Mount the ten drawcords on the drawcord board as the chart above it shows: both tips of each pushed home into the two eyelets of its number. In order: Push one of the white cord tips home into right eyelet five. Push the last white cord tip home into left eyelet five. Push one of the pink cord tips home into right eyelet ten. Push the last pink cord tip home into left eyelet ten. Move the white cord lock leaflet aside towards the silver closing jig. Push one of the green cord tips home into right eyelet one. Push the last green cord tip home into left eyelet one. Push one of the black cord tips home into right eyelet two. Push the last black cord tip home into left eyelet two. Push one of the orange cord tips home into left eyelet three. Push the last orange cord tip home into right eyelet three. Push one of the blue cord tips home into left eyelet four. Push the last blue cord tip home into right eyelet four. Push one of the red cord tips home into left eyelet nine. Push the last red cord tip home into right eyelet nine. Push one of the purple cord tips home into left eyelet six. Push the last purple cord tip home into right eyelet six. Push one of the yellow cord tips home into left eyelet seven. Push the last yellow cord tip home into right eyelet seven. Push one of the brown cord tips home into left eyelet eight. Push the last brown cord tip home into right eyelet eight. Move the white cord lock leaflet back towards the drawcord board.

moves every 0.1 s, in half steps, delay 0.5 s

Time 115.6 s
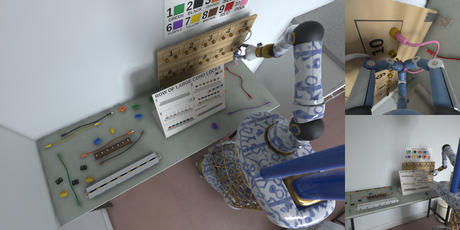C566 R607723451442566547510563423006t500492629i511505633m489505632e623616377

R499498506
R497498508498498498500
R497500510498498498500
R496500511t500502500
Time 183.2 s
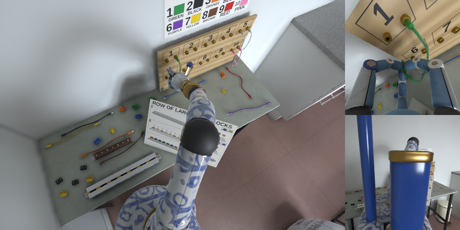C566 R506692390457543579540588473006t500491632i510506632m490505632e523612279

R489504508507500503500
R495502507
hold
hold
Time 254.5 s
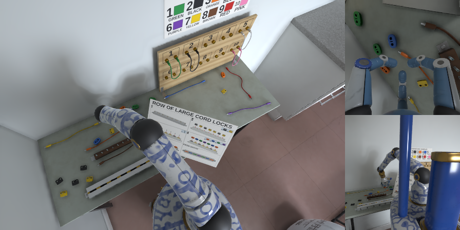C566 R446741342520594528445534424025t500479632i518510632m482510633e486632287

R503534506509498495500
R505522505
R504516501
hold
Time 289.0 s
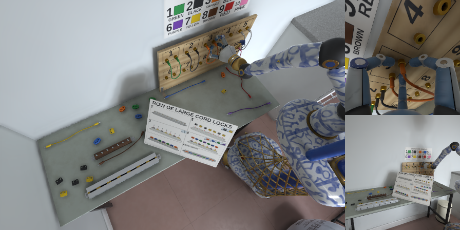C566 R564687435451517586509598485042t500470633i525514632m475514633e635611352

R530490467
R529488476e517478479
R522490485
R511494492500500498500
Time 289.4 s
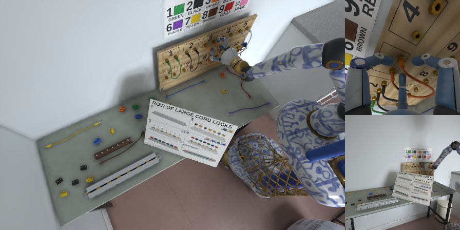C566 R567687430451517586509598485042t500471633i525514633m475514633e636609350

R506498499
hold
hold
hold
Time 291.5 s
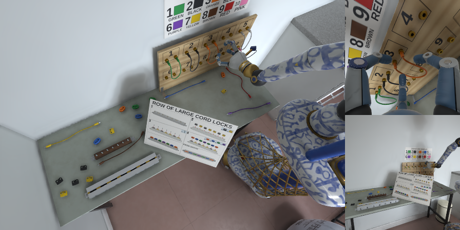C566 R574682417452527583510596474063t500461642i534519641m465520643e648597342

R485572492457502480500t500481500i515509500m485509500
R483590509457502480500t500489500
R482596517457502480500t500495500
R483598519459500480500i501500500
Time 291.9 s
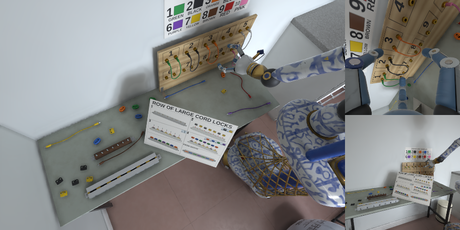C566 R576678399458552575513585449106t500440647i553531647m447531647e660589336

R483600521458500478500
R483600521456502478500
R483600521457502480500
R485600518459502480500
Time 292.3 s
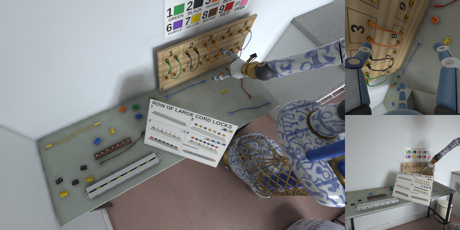C566 R573694397469577555522563425142t500419647i571541647m429541647e652595345

R485600518459502480500
R485592518463502481500
R488576516469500484500
R493554509478500489500
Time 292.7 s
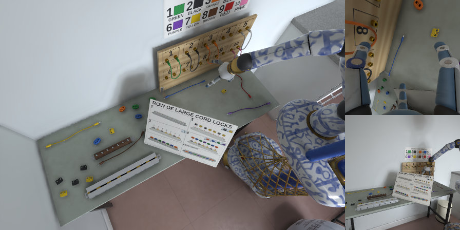C566 R569715400483594530528534410142t500418647i571541647m429541647e643611366

R497534505487502494500
R498516502
hold
hold
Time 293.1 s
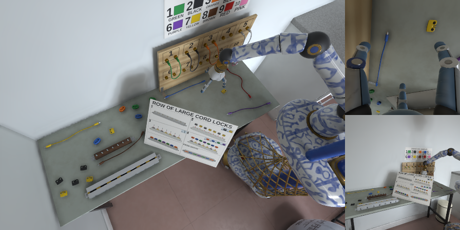C566 R566735403498600503530503405142t500418647i571541647m429541647e635636381

hold
hold
hold
R498508502500498500500
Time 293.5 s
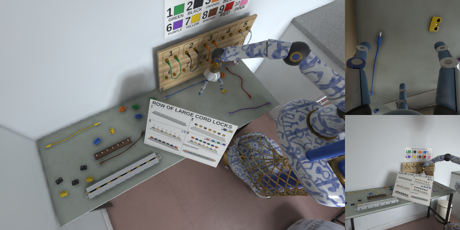C566 R565742403502600494529494405142t500418647i571541647m429541647e633644382

R499518504500496500500
R497528505498496500500
R497534507500496500500
R499534504500496500500
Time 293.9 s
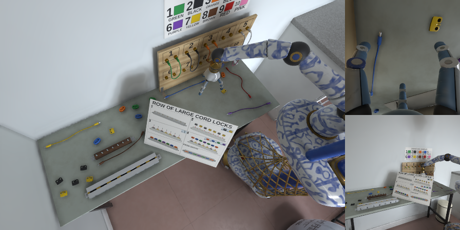C566 R565742403502600495529494405142t500418647i571541647m429541647e633644382

R498528502
R500520500
R500518500
R500514500
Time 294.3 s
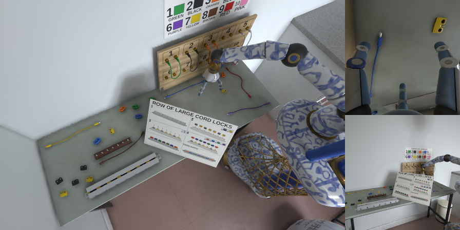C566 R565746404502600494531494405142t500418647i571541647m429541647e632649382

R500510502
hold
R502502500
hold
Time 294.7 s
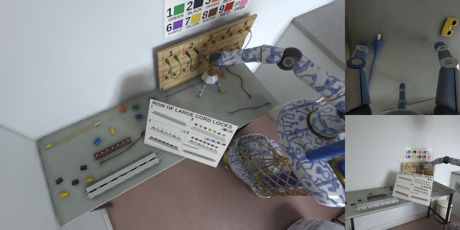C566 R564752405502600494533494406142t500418647i571541647m429541647e631653382

hold
R500498500
hold
R503498495
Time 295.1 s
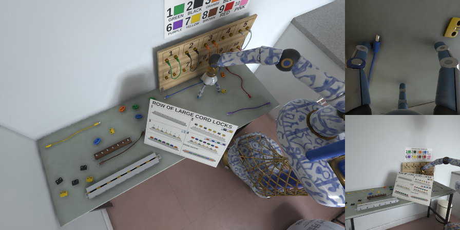C566 R564753405502600494533494406142t500418647i571541647m429541647e631654382

R506500489
R510498482
R513498476
R514500474
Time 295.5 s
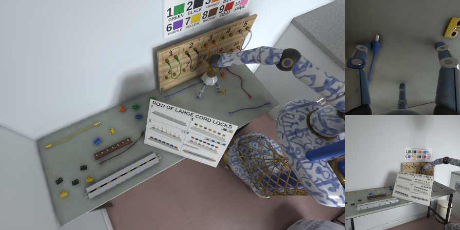C566 R564753405502600494533494406142t500418647i571541647m429541647e631654382

R513500476
R511500478
R508498485
R505490493
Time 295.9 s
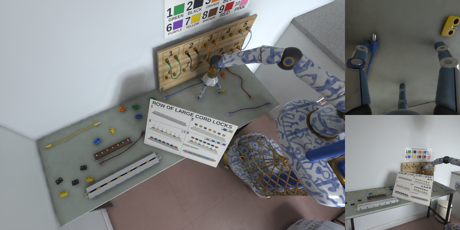C566 R566753402502600494533494406142t500418647i571541647m429541647e632650383

R502476500
R501456496
R505440491t500503500i498499500m502498500
R506440489t500508500i493496500m507496500
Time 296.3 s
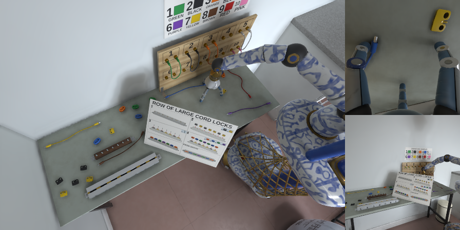C566 R568753397502600495533494406142t500418647i571541647m429541647e633645382

R508450489t500511500i490495500m510494500
R505472493t500510499i491495499m509495499
R502490498t500508499i491495499m509495499
Rt500506499i491495499m509495499
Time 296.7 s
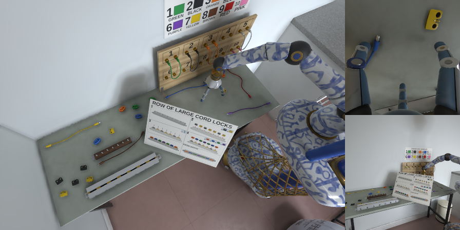C566 R569747396502600494533494406142t500418647i571541647m429541647e635639382

Rt500505500i490494500m510494500
Rt500506500i489494500m511494500
Rt500507500i489494500m511494500
Rt500508500i489494500m511494500
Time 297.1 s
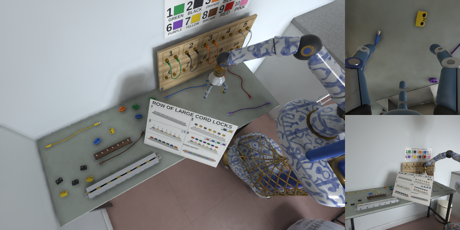C566 R570738394502600494533494406124t500430647i560535647m440535647e637633381

Rt500508500i489494498m511494498
Rt500509500i490494494m510494494
Rt500509500i490494490m510494490
Rt500509500i489493488m511493488
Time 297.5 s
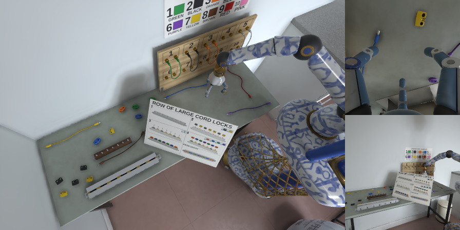C566 R570738394502600494533494406101t500437646i549528646m451528647e637634381

Rt500510496i490494491m510494491
Rt500512491i490494495m510494495
Rt500512489i491495499m509495499
Rt500513490i495497500m505497500
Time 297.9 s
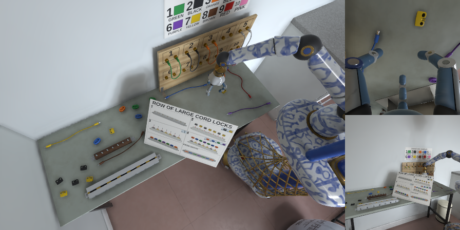C566 R570738394502600494533494406074t500447646i535521643m465521643e637634381

Rt500510494i496498500m504498500
Rt500508497
Rt500506499i498499500m502499500
Rt500505500
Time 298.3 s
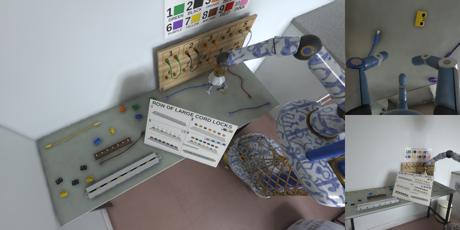C566 R570738394502600494533494406046t500461641i523514633m477513633e637634381

Rt500505500
Rt500503499i498499498m502499498
Rt500505497i494496496m506496496
Rt500501500i501500500m499500500
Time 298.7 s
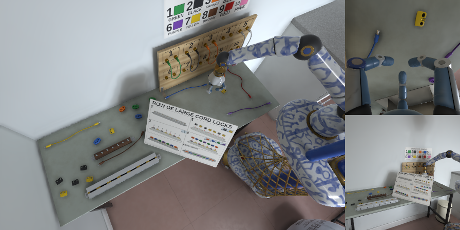C566 R570738394502600494533494406031t500473633i519511633m481511633e637634381

Ri502501501m498501501
Ri503502502m497502502
hold
R500498502t500498500i502501500m498501500
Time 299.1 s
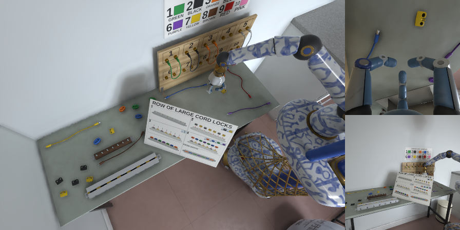C566 R570738394502600494533494406025t500479632i517510632m483510632e637634381

R497494510i502501500m498501500
R493492523502498502500t500499500
R486496544504496501500
R485504561506496501500
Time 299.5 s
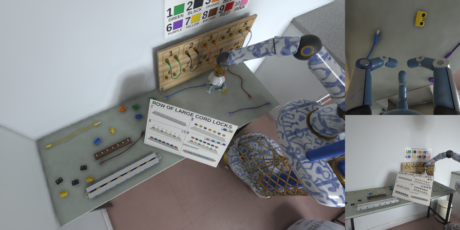C566 R570738394502600494533494406025t500479633i518510632m482510632e637634381

R482514567507496503500
R483520563507496503500
R488522544
R494518527504498501500
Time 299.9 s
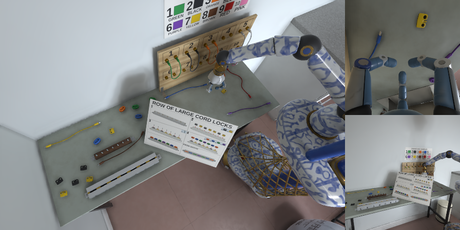C566 R569737398502600495534495406028t500478632i519511632m481511632e636636382

R498510512
hold
hold
hold
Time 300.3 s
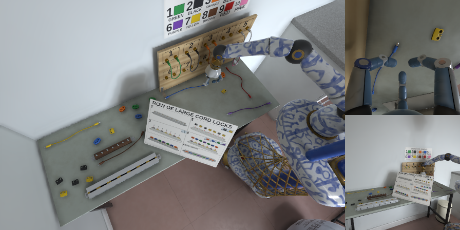C566 R565741411501600499537498407029t500478633i519511632m481511632e634646384

hold
hold
R500514500
R500532500500498500500
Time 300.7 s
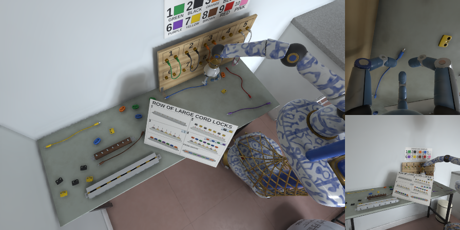C566 R565742414500600500537500407029t500478633i519511632m481511632e634648384

R500550498
R500558498500498500500
R502552500
R500540500
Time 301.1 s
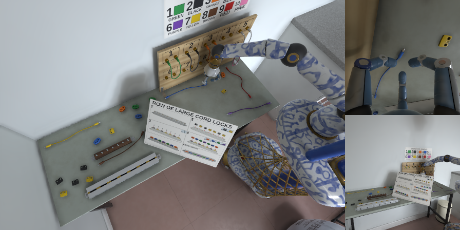C566 R565743414500600500537500407029t500478633i519511632m481511632e634648384

R500524500
R500514498
R500506500
hold
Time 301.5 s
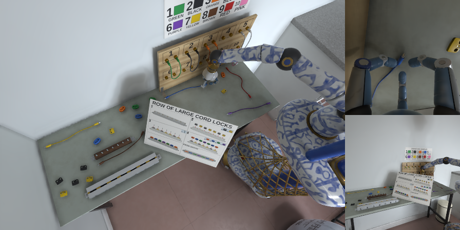C566 R565754413500600500538500408029t500478633i519511632m481511632e632656384

hold
Rt500505500i496498500m504498500
hold
hold
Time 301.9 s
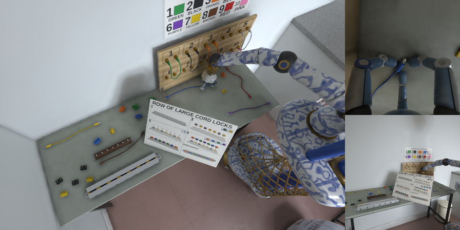C566 R565758413500600500538500408028t500478632i519511632m481511632e631659384

Rt500504500i496498500m504498500
Ri496498501
Rt500503501m503498501
Rt500498500i496498500m499500500
Rt500498500i496497500m499500500
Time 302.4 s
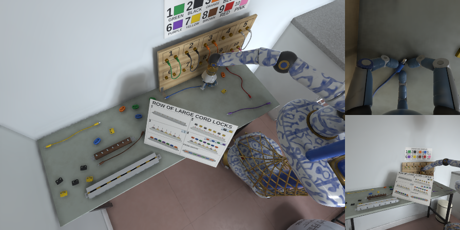C566 R565758414500600500538500408020t500483632i516509632m484509632e631659384

Rt500501499i499499499m501499499
Rt500504498i498499498m504497498
Rt500507497i497498497m507496496
Ri496497497
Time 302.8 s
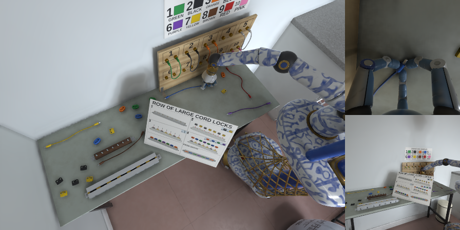C566 R565758414500600500538500408015t500485633i513508633m486508633e631659384

Rm504497497
Rm503496499
Ri497496498m502496499
hold
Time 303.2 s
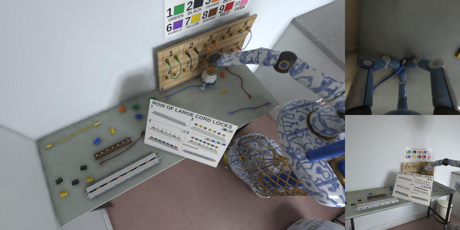C566 R565758413500600500538500408012t500485632i511507632m488507631e631659384

R500494500
R500482500
R500472500
R502468500
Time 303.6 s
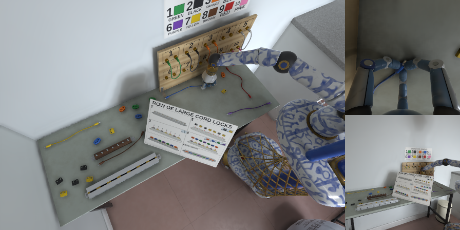C566 R565758413500600500538500408010t500486632i510507631m490507631e631659384

R502476500
R500488500
Ri498496498m502496498
hold
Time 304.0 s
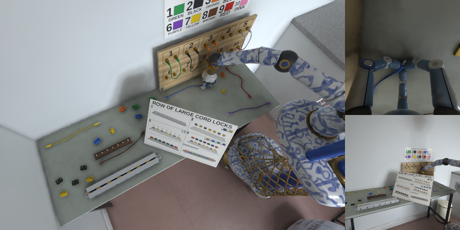C566 R565755414500600500538500408010t500486632i510507632m489507631e632656384

hold
R505492491
R509486480
R519482461500502500500
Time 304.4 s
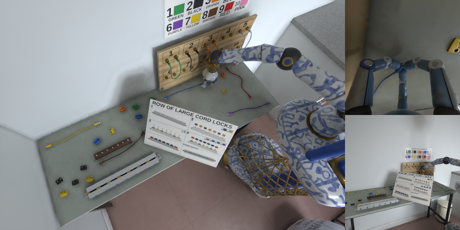C566 R565752413500600500538500408010t500486632i510507632m489507631e632654384

R528486445i499495498m501495498
R539498438500504500500
R543514437
R544526453498504500500
R538530472
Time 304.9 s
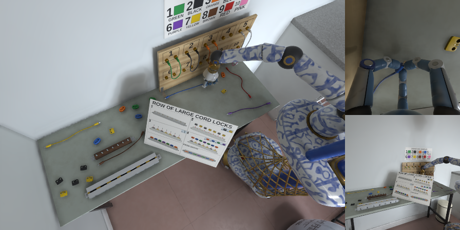C566 R566750411500600500538500408010t500486632i510507632m489507631e634647384

R533530493
R527526502500500498500
R519518505
R508510503
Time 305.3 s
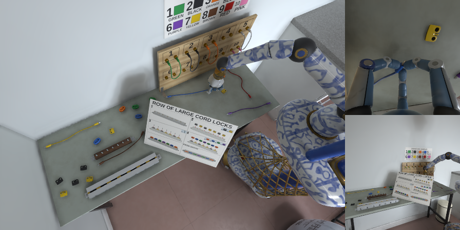C566 R574751398500600501536501407010t500486632i510506632m489506631e636636382

R502504502
hold
hold
Rt500502498i500498499m500498499
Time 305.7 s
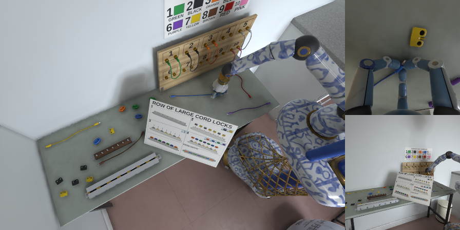C566 R581757396500600500535500406010t500486632i510506632m489506631e637637383

Rt500499500i499500500m501500500
Ri501500500m499500500
Rt500499500i502501500m498501500
Rt500498500i503501500m497501500
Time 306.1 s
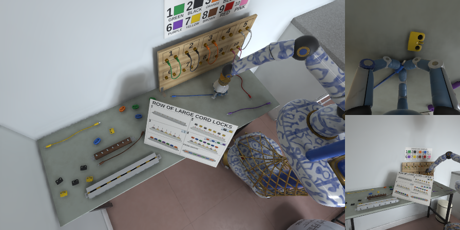C566 R581758397500600500535500406010t500486632i510506632m489506631e637637383

Rt500497500i503501500m497501500
Rt500495500i506503500m494503501
Rt500495500
Rt500495500i504502500
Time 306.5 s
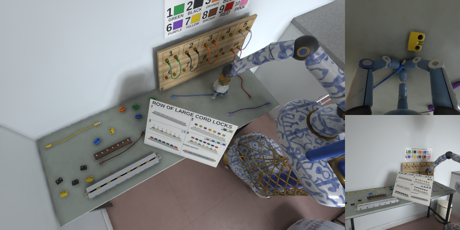C566 R581758397500600500535500406012t500484632i511507632m489507631e637637383

Ri502501501
Rt500499501m499500501
Rt500502501
R502498500
